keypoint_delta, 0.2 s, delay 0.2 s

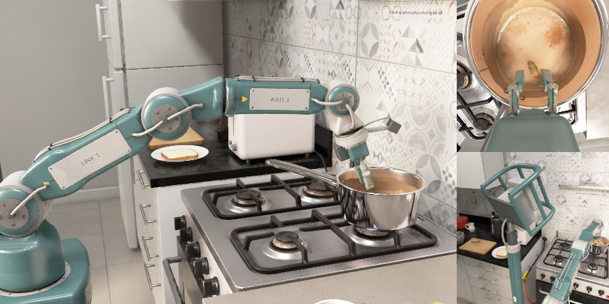R 294 384 1073, 34 94 3, 8 1 -100, 29. Base. Camera 514, -1 28 96, 100 3 0

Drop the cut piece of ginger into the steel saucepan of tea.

R497494499497499542503500460 B500500500
